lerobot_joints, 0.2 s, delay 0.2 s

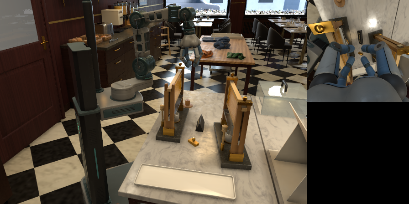R joints -15 67 -12 102 3 81 38, 407 -201 358, 9 -13 -99, -6 -99 12, 33, tips 0 -26 157, 27 0 157, 0 26 157, -27 0 158. Torso joints 584. Base. Camera -338 -1296 712, 38 83 -41, 91 -42 -1
{"j1.pos": -15.4, "j2.pos": 67.0, "j3.pos": -11.8, "j4.pos": 101.6, "j5.pos": 3.0, "j6.pos": 81.2, "j7.pos": 38.3, "grip.pos": 21, "thumb_x.pos": 0.0, "thumb_y.pos": -26.2, "thumb_z.pos": 157.5, "index_x.pos": 26.8, "index_y.pos": 0.0, "index_z.pos": 157.1, "middle_x.pos": 0.0, "middle_y.pos": 26.0, "middle_z.pos": 157.1, "ring_x.pos": -26.6, "ring_y.pos": 0.0, "ring_z.pos": 157.8, "t1.pos": 584.0, "forward.pos": 0.0, "left.pos": 0.0, "turn_left.pos": 0.0}

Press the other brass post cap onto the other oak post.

{"j1.pos": -8.7, "j2.pos": 70.4, "j3.pos": -9.5, "j4.pos": 102.7, "j5.pos": 6.0, "j6.pos": 69.1, "j7.pos": 34.0, "grip.pos": 20, "thumb_x.pos": 0.0, "thumb_y.pos": -26.1, "thumb_z.pos": 157.5, "index_x.pos": 26.1, "index_y.pos": 0.0, "index_z.pos": 157.2, "middle_x.pos": 0.0, "middle_y.pos": 25.7, "middle_z.pos": 157.0, "ring_x.pos": -26.7, "ring_y.pos": 0.0, "ring_z.pos": 157.7, "t1.pos": 584.0, "forward.pos": 0.0, "left.pos": 0.0, "turn_left.pos": 0.0}
